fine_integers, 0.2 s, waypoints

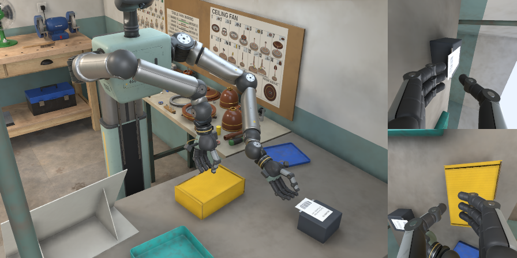R 566 24 986, 21 1 -98, -97 -10 -21, 23, tips 0 -21 145, 23 20 146, 0 19 147, -23 20 146. L 788 261 901, 94 1 -33, 33 2 94, 25, tips 0 22 145, 23 -21 146, 0 -21 146, -23 -21 146. Base. Camera 1515 -747 1834, -71 52 -48, 59 80 0
56560,2371,98568,-22124,20010,-2185,2286,0,-2116,14456,2303,1981,14628,0,1940,14660,-2303,2013,14634,78812,26113,90101,14295,14726,10261,2542,0,2227,14541,2303,-2140,14622,0,-2085,14641,-2303,-2109,14627,0,0,0

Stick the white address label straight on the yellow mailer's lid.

56628,2345,98528,-22130,20016,-2180,2310,0,-2160,14469,2303,1949,14605,0,1977,14670,-2303,2049,14644,80407,26154,87609,13423,13800,11083,2550,0,2198,14480,2303,-2142,14618,0,-2086,14635,-2303,-2110,14622,10,0,1
